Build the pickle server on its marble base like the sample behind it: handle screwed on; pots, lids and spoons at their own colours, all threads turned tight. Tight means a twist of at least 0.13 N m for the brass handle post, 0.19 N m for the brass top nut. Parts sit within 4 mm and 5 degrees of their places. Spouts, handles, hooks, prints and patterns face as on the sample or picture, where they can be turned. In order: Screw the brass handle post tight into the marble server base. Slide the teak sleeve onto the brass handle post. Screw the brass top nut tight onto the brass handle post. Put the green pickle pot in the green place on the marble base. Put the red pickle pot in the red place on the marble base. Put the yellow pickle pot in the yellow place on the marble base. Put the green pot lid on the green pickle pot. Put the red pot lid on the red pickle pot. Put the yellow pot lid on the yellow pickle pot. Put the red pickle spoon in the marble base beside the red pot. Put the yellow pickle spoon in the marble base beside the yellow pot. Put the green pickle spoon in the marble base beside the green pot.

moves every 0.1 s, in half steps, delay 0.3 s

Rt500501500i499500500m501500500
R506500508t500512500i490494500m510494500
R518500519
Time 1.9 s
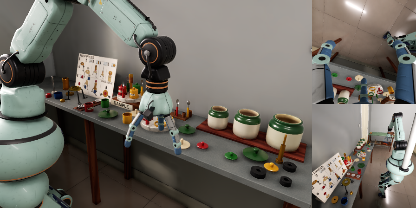C521 R500585394500600500428500569142t500418647i571541647m429541647e436480434

R526500530t500510499i491495499m509495499
R531500537t500507499i491495499m509495499
R524500530t500506500i490495500m510495500
Rt500505500i490494500m510494500
Rt500506500i489494500m511494500
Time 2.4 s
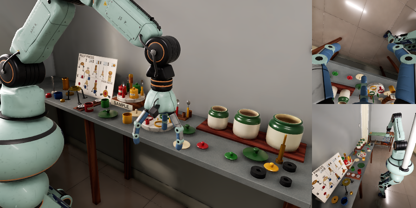C521 R506585400500600500428500569118t500433646i558533647m442533647e438481437

Rt500507500i490494500m510494500
Rt500508500i490494500m510494500
Rt500509500i490494500m510494500
Rt500509500i490494500m510494500
Rt500509500i490494500m510494500
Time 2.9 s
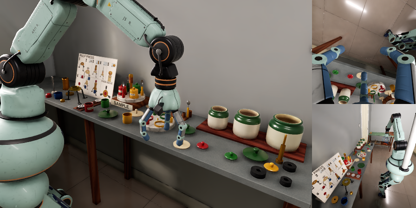C521 R507585401500600500428500569090t500442646i543525647m457525647e438482437

Rt500511500i490494500m510494500
Rt500512500i489494500m511494500 B501498500
Rt500512500i490494500m510494500 B503495501
Rt500512500i495497500m505497500 B506490503
Rt500512500i496498500m504498500 B509486504
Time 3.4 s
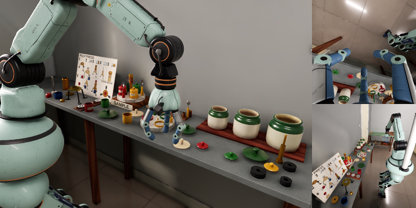C521 R507585401500600500428500569057t500457647i529517647m471517647e438482437

Rt500502500i496498499m504498499 B512482505
Rt500511496i482490492m518490492 B514479505
Rt500503499i497498499m503498499 B516475506
Rt500512496i489493494m511493494 B518472507
Rt500499502i509505504m491505504 B520469508
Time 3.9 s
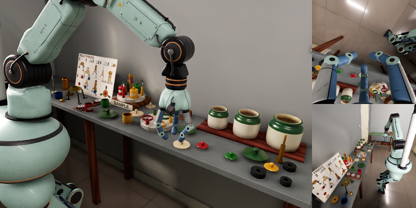C521 R516585401500600500427500568032t500472646i519511646m481511646e446482437

Rt500499502 B521467509
Rt500496503 B522465509
B523464509
B524463510
B524463510
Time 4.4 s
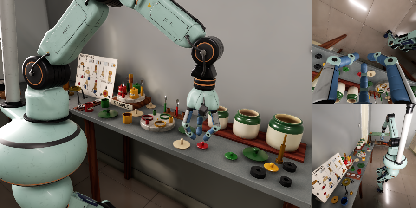C521 R536585402500600500425500566026t500478646i518510646m482510646e464482435

B524463510
R500500500 B524463509
B523464509
B522465509
B521468509
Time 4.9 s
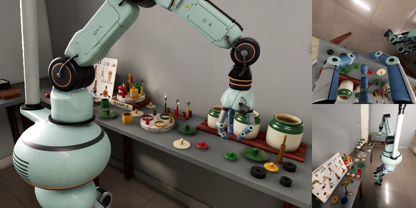C521 R562585403500600500423500563030t500477647i520511647m480511647e489482434

B520470508
B518473507
B515476506
B513478505
B511482505
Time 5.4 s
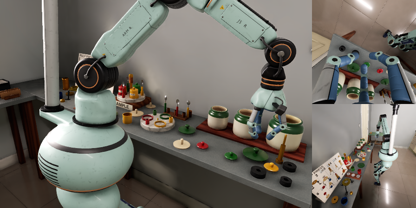C521 R588585405500600500420500561030t500477647i520511647m480511647e515482433

B509486504
B506490502
B503495501
hold
R497498500
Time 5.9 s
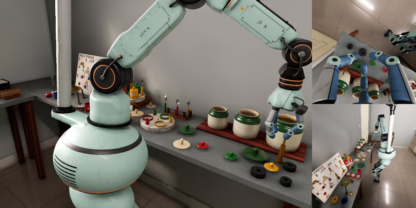C521 R598585406500600500419500559030t500477647i520511647m480511647e525482433

hold
hold
hold
R516504518
R532508539500498500500
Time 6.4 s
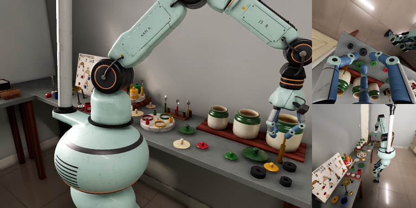C521 R599585406500600500419500559030t500477647i520511647m480511647e526482433

R551514562
R569518581500498500500
R581522595500496500500
R587524601
R579524594501498499500
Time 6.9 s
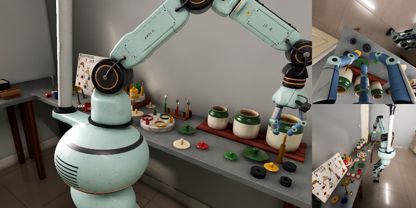C521 R607587417500600500419500558030t500477647i520511647m480511647e531485436

R572524584501498499500
R560526570501498499500
R546528554500498500500
R529526533
R515524517
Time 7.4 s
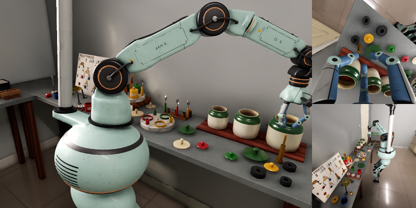C521 R629593442499600500417500556030t500477647i520511647m480511647e545503446

R506514505
R501508501
hold
hold
hold
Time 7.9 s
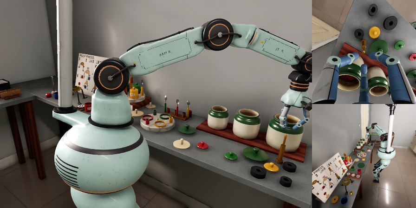C521 R634599449499600500417500556030t500477647i520511647m480512647e550515449

R503522500
R504546501
R504568501
R501578501
R500576500
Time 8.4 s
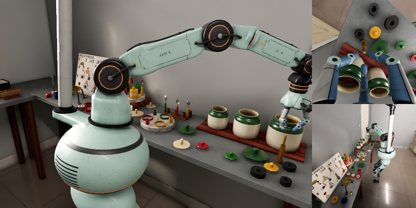C521 R634602449499600500417500556030t500477647i520511647m480512647e551516449

R499568499
R500550500
R500532500
R500516500
R500506500
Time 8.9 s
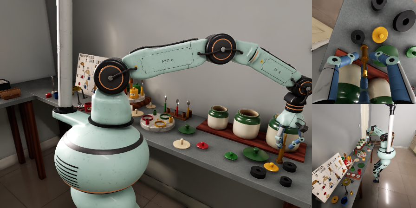C521 R635622449499600500417499556030t500477647i520511647m480512647e554526449

R500500500
hold
hold
hold
Rt500506500i495497500m505497500
R500502500
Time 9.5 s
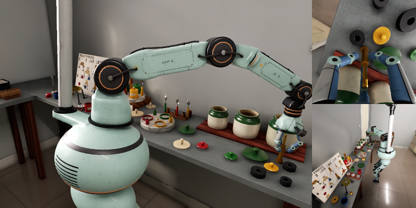C521 R635625449500600500417500556030t500477647i520511647m480512647e555529449

Rt500506500i495497500m505497500
Rt500506500i495497500m505497500
Rt500506500i495497500m505497500
Rt500506500i499500500m505497500
Rt500504498i495497497m504498498
R500498500t500508495i488493493m511494493
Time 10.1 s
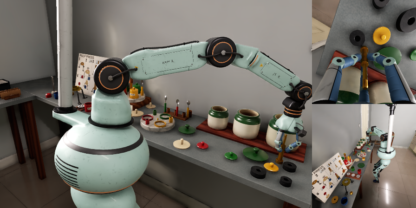C521 R635625449500600500417500556016t500485647i515508647m486508647e555529449

R500480500t500511493i484490490m515491490
R497456503t500512494i484490491
R485432510501498499500t500513493i482490489m516491490
R467422521500494500500t500514492i481489488m517490489
R438426543500482500500t500515492i480489488m518489488
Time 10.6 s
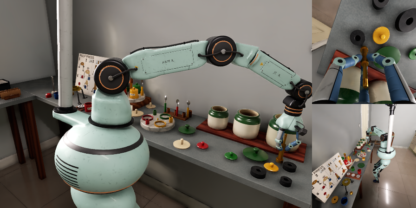C521 R635622449500600500417500556012t500487646i513508647m488507646e554528449

R411446562500470500500
R398468574499464501500
R391484576500462503500
R389494577500462503500
R391496576501462501500
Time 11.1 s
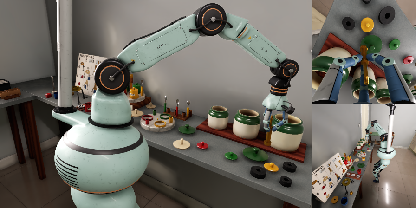C521 R619605459501600500409501541011t500487646i513508647m488507646e544504455

R388498578501462501500
R389498577501464501500
R388498578500462503500
R393496575499462501500
R392498577500464500500
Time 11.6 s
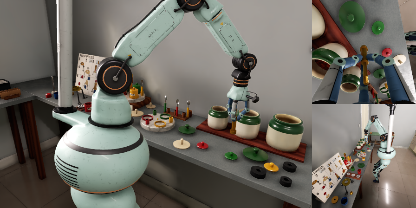C521 R585604483501600500400501503011t500487646i513508647m488507646e523482468

R389498577501464501500
R391498576500462503500
R392498577500462503500
R391498578501464501500
R389498577501464501500i481488488m519490488
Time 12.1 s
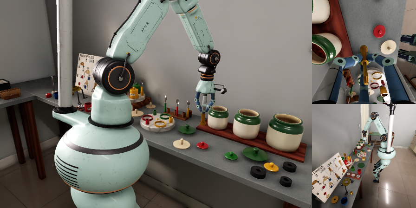C521 R558604501501600500404501471011t500487646i513508647m488507646e510475475

R392498577501462501500
R392500577500462503500
R403504571500466503500
R413512564501470501500
R429522552501476501500
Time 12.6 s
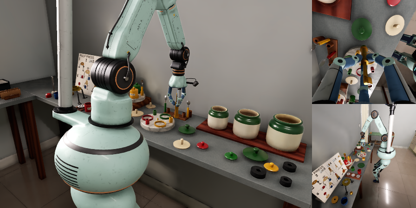C521 R525604524501600500423500436011t500487646i513507647m488507646e493471484

R449530537501482501500
R474532522501490501500
R492526509
R497516503
R499506501
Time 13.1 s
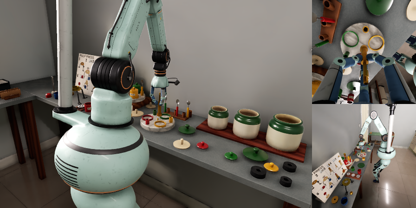C521 R508610536501600500437500422011t500487646i513507647m488507646e489473492

hold
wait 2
R500498500
R494500503
R492502503
R496504502
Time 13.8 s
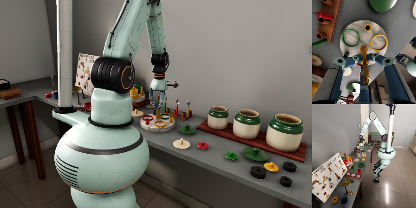C521 R507613536500600500437500422011t500487646i513507647m488507646e490476495

R500506500
R500508500
R500508500
R500508500
R500508500
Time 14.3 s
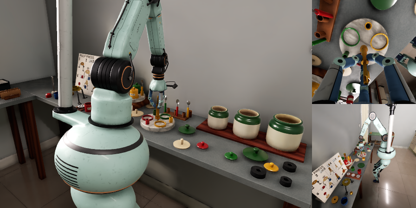C521 R506615537500600500437500422011t500487646i513507647m488507646e490477496

R499496499
hold
hold
hold
Ri480490488
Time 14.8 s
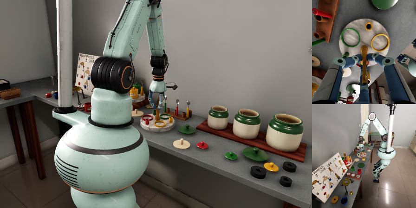C521 R506615537500600500437500422012t500487646i513507647m489507646e490477497

hold
R499498499500514500500
R499498499500558500500
R499498499500598500500
R499498499500614500500
R499498499500618500500
R497498500500616500500
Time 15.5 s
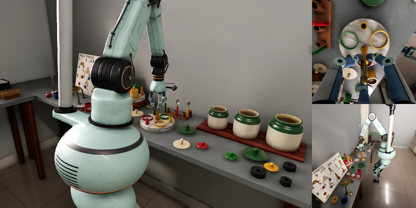C521 R506616537500600500418500443011t500487646i513507647m489507646e490477497

R497498500500616500500
R497498500500616500500
R499498499500616500500
R499498499500616500500
R499498501500618500500
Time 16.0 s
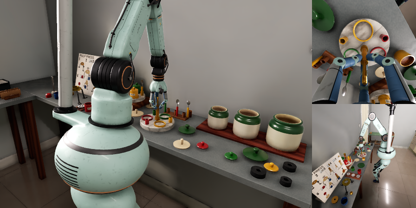C521 R506616537500600500417500556011t500487646i513507646m489507646e490477497

R499498501500618500500
R499498501500618500500
R499498501500614500500
R499498501500616500500
R500498503500614500500
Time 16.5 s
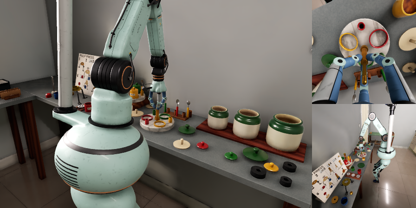C521 R506616537500600500502500600011t500487646i513507646m488507646e490477497

R500498503500616500500
R500498503501616499500
R500498503500616497500
R500498503500616500500
R501498501500614500500
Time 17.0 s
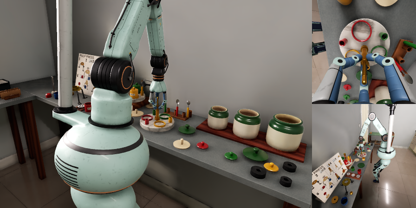C521 R506616537500600499590501544011t500487646i513507646m488507646e490477497

R501498501500616500500
R501498501500618500500
R501498501501616499500
R501498501500616497500
R503498500500614500500
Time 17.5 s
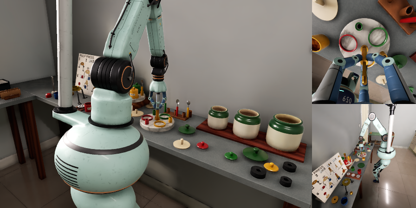C521 R506616537499600500573500432011t500487646i513507646m488507646e490478497

R503498500500602500500
R503498500500558500500
hold
hold
Rt501514493i482491490m517490489
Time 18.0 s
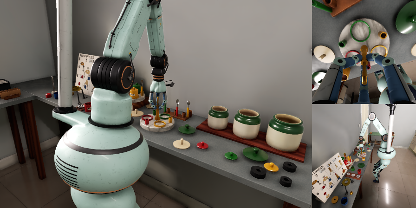C521 R506616537500600500494500400011t500487646i513507646m488507646e490477497

R501500499500494500500t500506497i492496496m508495496
R501500499500478500500t500499500i501500500m499500500
R500500497500456500500t500497500i502501500m498501500
R500500497500424500500t500496500i504502500m497503500
R500500497500398500500t500494500i506503500m496504500
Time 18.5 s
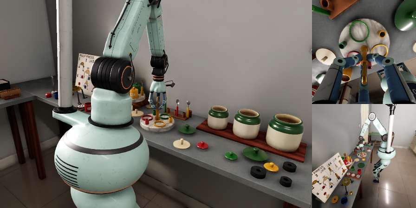C521 R506616537499600500494500400013t500486647i513508647m487507647e490477497

R500500500500386500500t500495500i504502500
R500500500500382500500t500497500i502501500
R500500500500382500500
R500500500500384500500
R500500500500384500500
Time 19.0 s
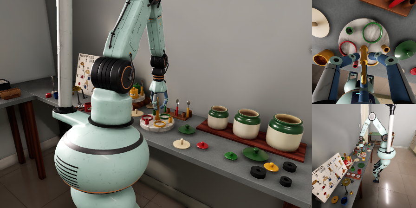C521 R506616537500600500578500438026t500479647i519511647m482510647e490477497

R500500500499384501500
R500500500499382501500
R500500500500382500500
R500500500500382500500
R500500500500382500500
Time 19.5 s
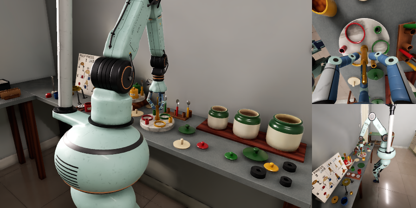C521 R506616537500600499591500542026t500479647i519511647m482510647e490477497

R500500500500382500500
R500500500500384500500
R500500500499382501500
R500500500499384501500
R500500500500382500500
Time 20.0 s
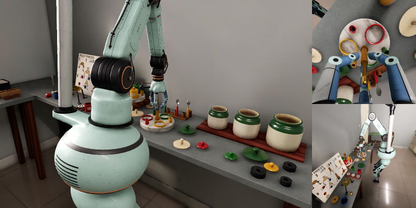C521 R506616537501600500513500599026t500479647i519511647m482510647e490477497

R500500500500382500500
R500500500500384500500
R500500500500384500500
R500500500500382500500
R500500500500382500500
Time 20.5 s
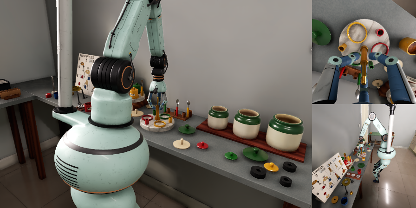C521 R506616537501600500418500557026t500479647i519511647m482510647e490477497

R500500500500384500500
R500500500500392500500
R500500500500430500500
hold
R500500500500496500500
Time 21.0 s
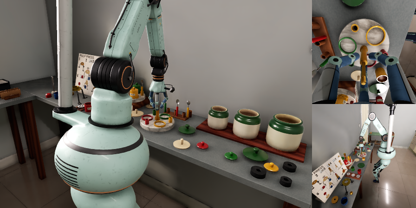C521 R506616537500600501412500453026t500479647i519511647m482510647e490477497

hold
hold
R500500500500502500500t500505500i496497500m505497500
R500500500500504500500
Rt500506500i495497500m505497500
R500500500500506500500t500505500i495498500m505497500
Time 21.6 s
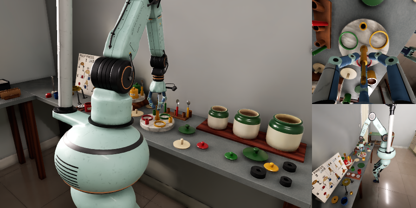C521 R506616537500600501424501435026t500479647i518511647m482510647e490477497

R500500500500520500500t500501500i495498500m501499500
R500500500500538500500t500502499i499500499m502499499
R500500500500572500500t500509496i490495495m511493494
R500500500500602500500t500516492i482490489m519488488
R500500500500614500500t500519490i478488485m523485484
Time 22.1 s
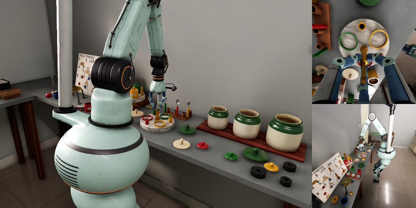C521 R506616537500600501418501442015t500484648i513507647m487508648e490477497

R500500497500616500500t500520489i477487484m524484483
R500500497500618500500t500519489i477488484m523484483
R500500500500618500500
R500498500500616500500
R500498500500618500500
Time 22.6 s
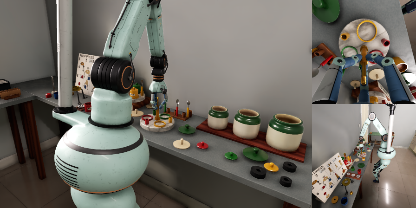C521 R506616537501600501408500539011t500486646i512506646m488508647e490477497

R500500500500618500500
R500500497500616500500
R501498499500620500500
R500498500500618500500
R500500500500616500500
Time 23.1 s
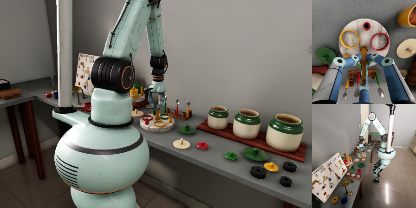C521 R506616537501600500481500598011t500487646i512506646m489508647e490477497

R501500499500616500500
R501498499500616500500
R500498497500616500500i476489484m522483483
R500498497500618500500
R501498499500618500500
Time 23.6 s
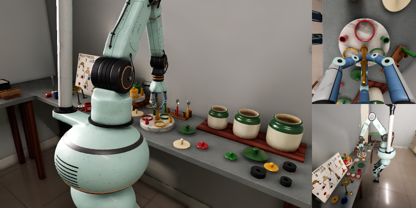C521 R506616537500600500580500560011t500487646i512506646m489508647e490478497

R500500500500618500500
R499498499500616500500
R499498499500618500500
R499500499499616499500
R499498499499618499500
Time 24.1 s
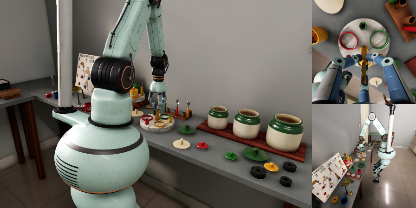C521 R506616537500600500589500455011t500486646i512506646m489508647e490478497

R499498499500610500500
R500500497500566500500m522482483
R499498499500522500500
hold
hold
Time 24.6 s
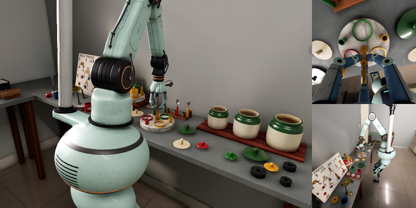C521 R506616537499600500501500400011t500486646i512506646m489508647e490478497

Rt500514493i481492489m517487488
R500498500500494500500t500505498i493497497m506495497
R500498500500478500500t500499500i501500500m499500500
R500500500500458500500t500497500i503501500m498501500
R500500500500426500500t500496499i504502499m496503499
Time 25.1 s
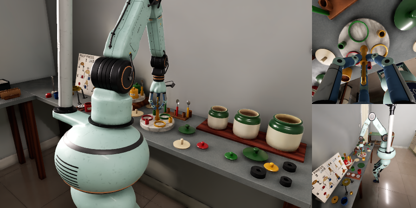C521 R506616537499600500492500400012t500486647i512506646m488507647e490478497

R500500500500398500500t500494499i505503499m495504499
R500500500500388500500t500496500i504503500m495503500
R500500500500384500500m498501500
R500500500500384500500
R500500500501382501500
